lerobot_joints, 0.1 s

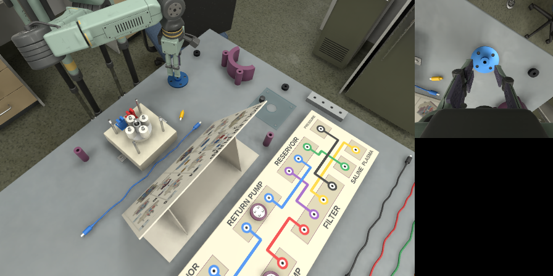R joints 58 111 -71 122 -62 94 41, 588 55 76, 0 -1 -100, -46 89 0, 44. Torso joints 601. Base. Camera 1098 -389 783, -29 37 -88, 75 66 3
{"j1.pos": 58.4, "j2.pos": 111.3, "j3.pos": -70.8, "j4.pos": 122.1, "j5.pos": -61.9, "j6.pos": 94.2, "j7.pos": 41.0, "grip.pos": 36, "t1.pos": 601.2, "forward.pos": 0.0, "left.pos": 0.0, "turn_left.pos": 0.0}

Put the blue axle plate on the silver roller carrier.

{"j1.pos": 58.3, "j2.pos": 110.4, "j3.pos": -71.9, "j4.pos": 123.5, "j5.pos": -63.3, "j6.pos": 92.7, "j7.pos": 41.4, "grip.pos": 36, "t1.pos": 601.2, "forward.pos": 0.2, "left.pos": 0.1, "turn_left.pos": 0.0}
